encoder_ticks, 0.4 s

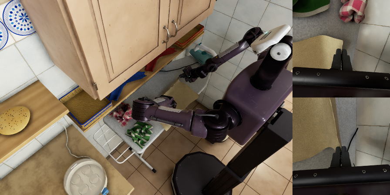R joints 76 49 -124 97 -2 -38 19, 569 -220 980, 70 6 -71, 71 7 70, 2. L joints 81 29 -130 101 -26 -57 61, 522 128 980, 70 6 -71, 71 6 70, 2. Torso joints 944. Base. Camera -28 653 2140, 44 -38 -81, -67 -74 -2
2908,2611,632,3152,2023,1621,2267,2,2970,2373,569,3195,1749,1399,2739,2,944,0,0,2048

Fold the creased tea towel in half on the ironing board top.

2832,2656,645,3195,2177,1578,2138,0,2964,2351,519,3225,1800,1316,2753,0,946,0,0,2048
